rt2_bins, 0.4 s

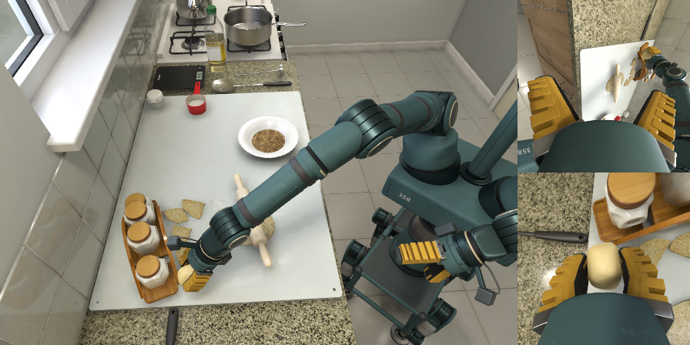R 773 -395 83, 49 -30 -82, -53 -85 0, 39. L 481 -13 203, 47 -53 -71, 47 -53 71, 87. Camera 900 -46 847, -47 -44 -76, -67 74 -1

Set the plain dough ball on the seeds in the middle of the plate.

0 121 125 137 128 128 128 149 128 128 128 128 128 128 0
